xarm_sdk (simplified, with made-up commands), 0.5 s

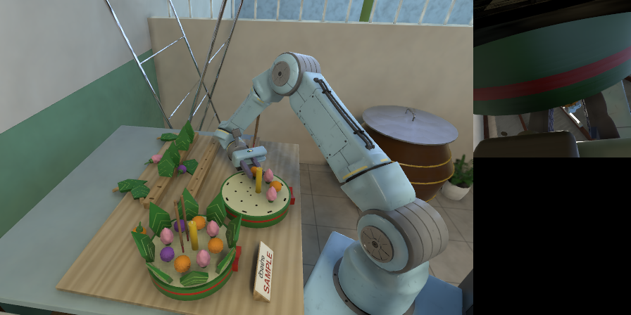R 432 -83 75, -83 55 -13, -55 -84 -2, 23. Base. Camera 121 448 547, 47 -68 -56, -82 -57 1
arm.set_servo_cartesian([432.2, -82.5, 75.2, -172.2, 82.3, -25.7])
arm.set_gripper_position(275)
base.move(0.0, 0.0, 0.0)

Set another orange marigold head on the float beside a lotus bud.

arm.set_servo_cartesian([433.7, -80.2, 63.1, -172.4, 82.3, -25.8])
arm.set_gripper_position(417)
base.move(0.0, -0.1, 0.0)
